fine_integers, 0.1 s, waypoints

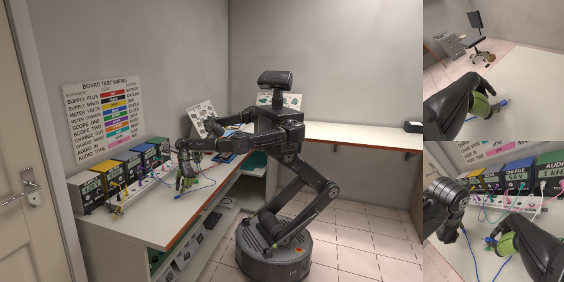R 514 41 107, 28 76 -58, 87 -46 -18, 0, tips 15 37 124, 16 59 126, 7 45 63, -10 43 56, -22 42 51. L 647 212 44, 37 13 -92, 33 -94 0, 10, tips 15 -29 125, 15 -64 125, 7 -43 74, -10 -40 66, -21 -39 60. Base. Camera 816 1339 665, -27 -91 -32, -96 29 -2
51389,4121,10676,-20758,-11224,-9061,18,1527,3692,12448,1563,5914,12550,692,4507,6289,-1020,4309,5574,-2170,4204,5072,64746,21188,4388,-29699,-5059,-6058,973,1524,-2888,12465,1508,-6393,12529,665,-4328,7448,-997,-4006,6594,-2140,-3875,5967,0,0,0

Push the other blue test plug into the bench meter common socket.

51363,4208,10693,-20680,-11309,-9042,97,1670,4700,12143,1710,4824,12163,689,4507,6301,-1034,4339,5553,-2129,4203,5070,65644,21171,3745,-29403,-5943,-6015,985,1440,-2882,12439,1499,-6455,12523,649,-4340,7455,-1008,-4024,6619,-2111,-3878,5974,8,37,4
